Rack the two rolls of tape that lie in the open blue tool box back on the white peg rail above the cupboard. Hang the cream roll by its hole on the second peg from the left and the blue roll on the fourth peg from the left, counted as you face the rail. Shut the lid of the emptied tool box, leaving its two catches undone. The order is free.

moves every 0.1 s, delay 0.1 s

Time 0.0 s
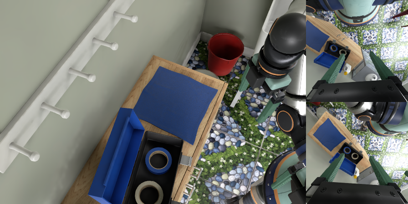C560 R561655338499600500532500405080e599629389 L570654279500600500533500405080e619621235

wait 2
R499501499499501500500
R497503498497503499500
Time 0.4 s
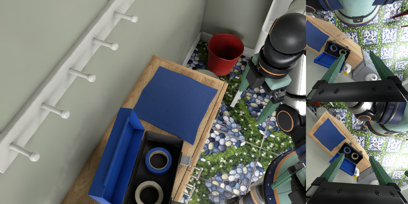C560 R561655338499600500532500405080e599629389 L570654279500600500533500405080e619621235

R494505498494505499500
R492507496492507499500e501505507
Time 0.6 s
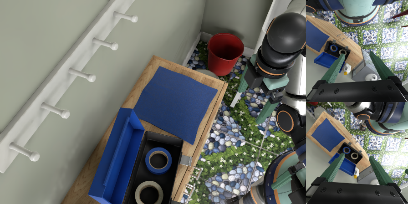C560 R560655338500600497529497404080e599629390 L570654279500600500533500406080e619621235

R490508495489509498500e502505508
R488508493487512497500e501507510
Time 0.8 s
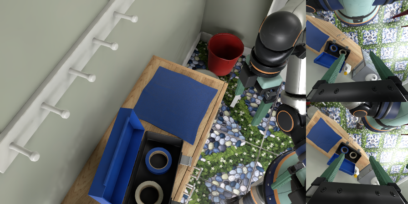C560 R559657337501600490524490403080e599630391 L570654279500600500533500406080e619621235

R486509492485514496500e499509512
R483510491483516495500e499512513
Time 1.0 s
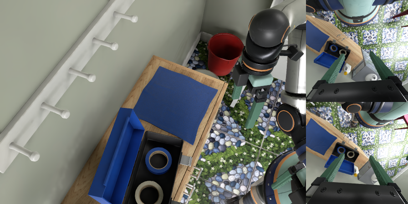C560 R556659335502598479513479403080e599632393 L570654279500600500533500406080e619621235

R480510491482518494500e499513514
R478510490480520492500e499514515
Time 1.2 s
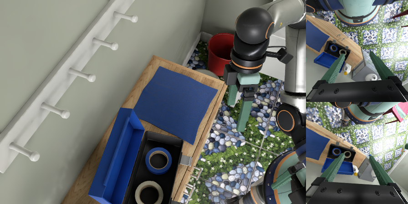C560 R552661333503594466500466406080e599634396 L570654279500600500533500406080e619621235

R476510489478522490500e498517517
R472510490477524488500e498519518
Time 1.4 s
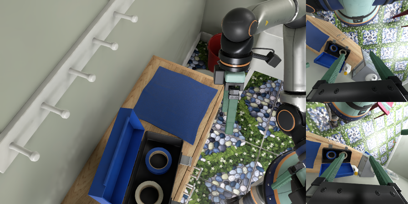C560 R547664331502587451482452414080e598637400 L570654279500600500533500405080e619621235

R469510492475526486500e498521518
R466510493474527483500e497523518
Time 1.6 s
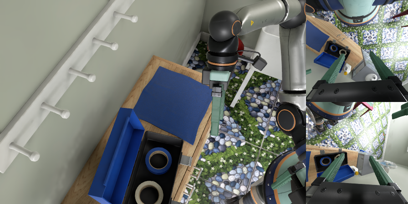C560 R540666329500577436462441429080e598641403 L570654279500600500533500405080e619621235

R463511495473528480500e496524517
R459514497473530477500
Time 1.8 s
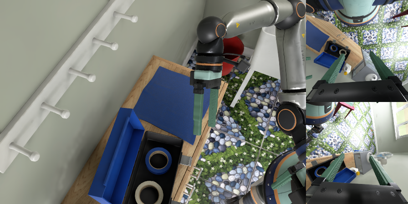C560 R532668327494563422440436452080e597646407 L570654279500600500533500406080e619621235

R458518500473530475500
R457524503473530472500
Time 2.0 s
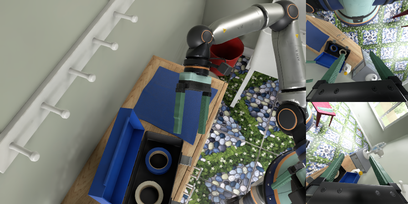C560 R523672327486547413421442481080e596652411 L570654279500600500533500406080e619621235

R456531506473531469500
R457540508473531466500e492531511
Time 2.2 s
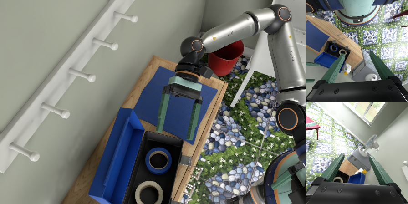C560 R514678328474533409409460511080e594658414 L570654279500600500533500406080e619621235

R461550508474531463500e490535510
R467560508476530462500e489533507
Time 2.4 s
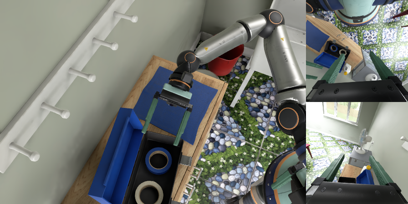C560 R505687330460523411408491539080e592665416 L570654279500600500533500406080e619621235

R475569506478529461500e488530504
R483577504480528459500e488531503
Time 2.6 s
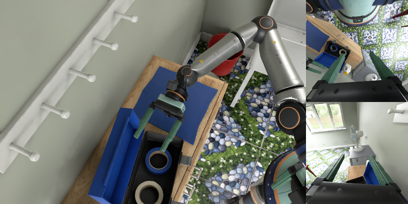C560 R498701332447521418422525557080e590672418 L570654279500600500533500405080e619621235

R492581502484528460500
R499576501488527465500
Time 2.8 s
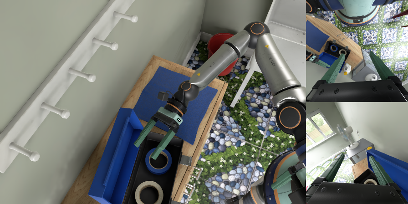C560 R495723333436530429455561566080e585683418 L570654279500600500533500406080e619621235

R503568501494525470500
R505557502499522475500
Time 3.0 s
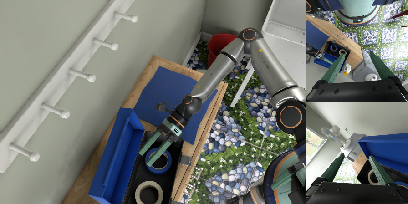C560 R495735333432538437477571567080e584686418 L570654279500600500533500406080e619621235

R506548503504518480500
R505537504508515484500e484518493
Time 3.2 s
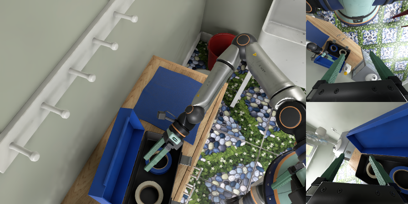C560 R496747333431550448501572569080e580691417 L570654279500600500533500406080e619621235

R505528504511512486500e483513492
R505519504513508489500e483509491
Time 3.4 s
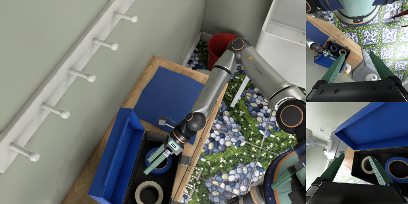C560 R498754334433561459516567573080e577695415 L570654279500600500533500405080e619621235

R507514504514505489500e484508491
R509510505515503490500e484506490
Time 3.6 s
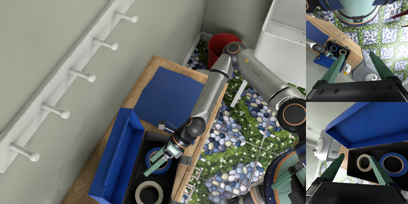C560 R499758335436570469525558578080e573697413 L570654279500600500533500406080e619621235

R511507505515501490500e484505489
R512504504515499490500e485502491
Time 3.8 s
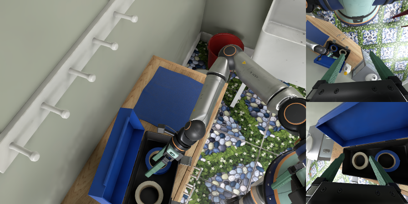C560 R501760336441578478531547583080e570699411 L570654279500600500533500405080e619621235

R513501504514497491500
R514499504514497491500
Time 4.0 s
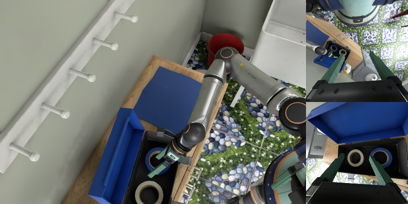C560 R504760337448584486532535588080e567699409 L570654279500600500533500406080e619621235

R514498504513497491500
R513497505511496492500
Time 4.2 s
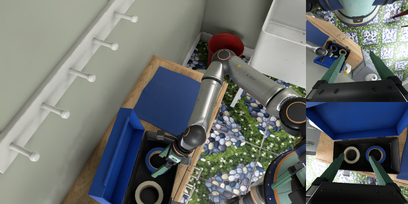C560 R507760338454589494532523592080e564699407 L570654279500600500533500406080e619621235

R512497505510496493500e491495494
R510496504509496494500
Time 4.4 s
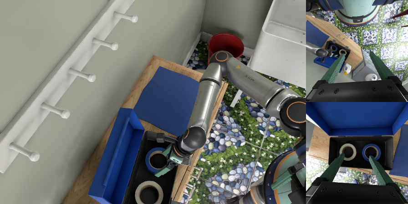C560 R510759339459591499531514594080e562700405 L570654279500600500533500406080e619621235

R508496503508496495500
R507497503506497496500
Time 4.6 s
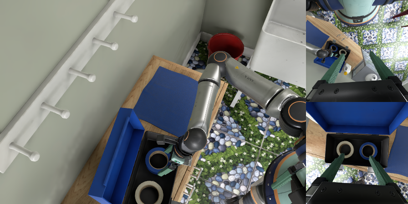C560 R512758340463593504528507596080e560698404 L570654279500600500533500406080e619621235

R506497503504498497500
R504498502503499498500
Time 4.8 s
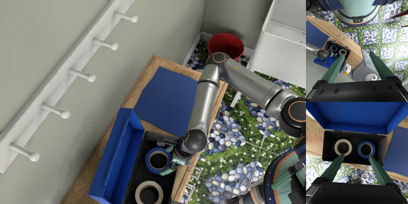C560 R514758340466594507526502597080e558698403 L570654279500600500533500406080e619621235

hold
hold
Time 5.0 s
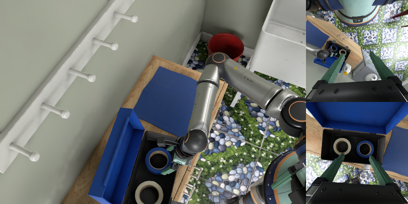C560 R515757340467594509525500597080e558698402 L570654279500600500533500406080e619621235

hold
R497511502500500500462
